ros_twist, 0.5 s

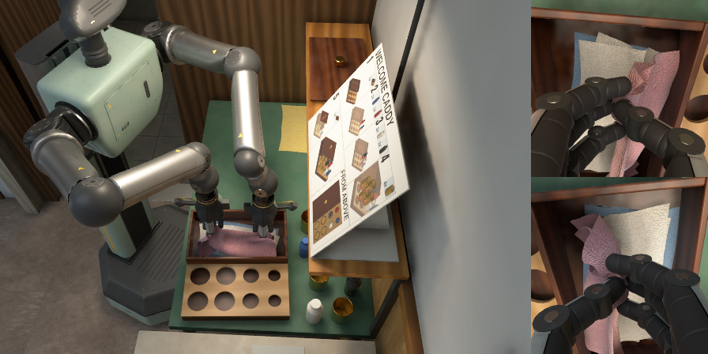R 440 -119 916, -1 2 -100, -45 90 2, 0, tips 0 -4 143, 23 -2 143, 0 12 148, -23 3 144. L 576 -58 906, -2 1 -100, 45 -89 -1, 0, tips 0 4 143, 23 0 142, 0 -12 148, -23 1 144. Base. Camera 908 -696 2065, -28 55 -78, 89 45 0

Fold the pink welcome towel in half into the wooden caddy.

right_twist: {linear: {x: -0.007, y: 0.020, z: -0.028}, angular: {x: 0.00, y: 0.00, z: -0.01}}
right_gripper: {position: 0.000}
right_thumb: {thumb_x: 0.000, thumb_y: 0.000, thumb_z: 0.000}
right_index: {index_x: 0.000, index_y: 0.000, index_z: 0.000}
right_middle: {middle_x: 0.000, middle_y: 0.000, middle_z: 0.000}
right_ring: {ring_x: 0.000, ring_y: 0.000, ring_z: 0.000}
left_twist: {linear: {x: -0.008, y: 0.020, z: -0.027}, angular: {x: 0.00, y: -0.02, z: 0.00}}
left_gripper: {position: 0.000}
left_thumb: {thumb_x: 0.000, thumb_y: 0.000, thumb_z: 0.000}
left_index: {index_x: 0.000, index_y: 0.000, index_z: 0.000}
left_middle: {middle_x: 0.000, middle_y: 0.000, middle_z: 0.000}
left_ring: {ring_x: 0.000, ring_y: 0.000, ring_z: 0.000}
cmd_vel: {linear: {x: 0.000, y: 0.000}, angular: {z: 0.000}}
